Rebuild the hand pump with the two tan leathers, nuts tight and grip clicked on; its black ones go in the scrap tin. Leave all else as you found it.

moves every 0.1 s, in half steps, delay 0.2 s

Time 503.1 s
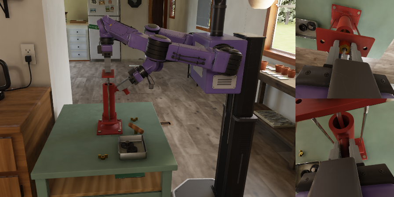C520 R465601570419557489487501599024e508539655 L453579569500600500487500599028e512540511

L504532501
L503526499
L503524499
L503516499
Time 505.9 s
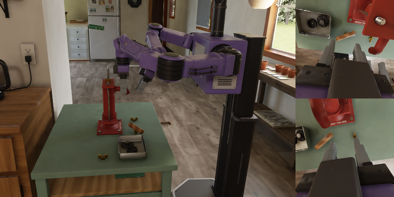C520 R490611583457590494487500599044e512538667 L474599545499600501489499599046e522551478

R481626536506500451500e494570500 L466590394e538546458
R476620526505502453500e491568484 L465590393e535546465
R474602514505502461500e487560475 L462590394e533542471
R477580507504502470500 L459588395499498502500e529540478
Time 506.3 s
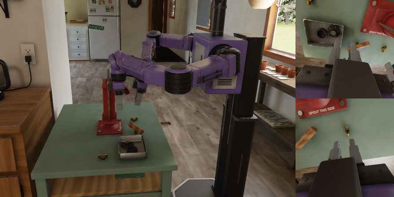C520 R488631590483598498487500599024e511550670 L470614528500600501489499599024e528560469

R485550501502500482500 L459588395e525536483
L459588395e518534489
L461588398500498500500e514532496
L463584403e508532503
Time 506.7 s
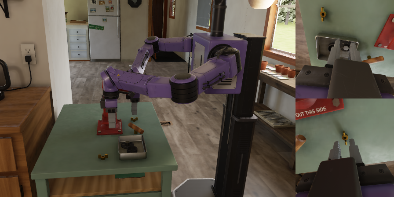C520 R484643591499600500488500599024e510558666 L464628512500600501488499599024e533567465

L467572417
L475558437497498501500
L484536461
hold
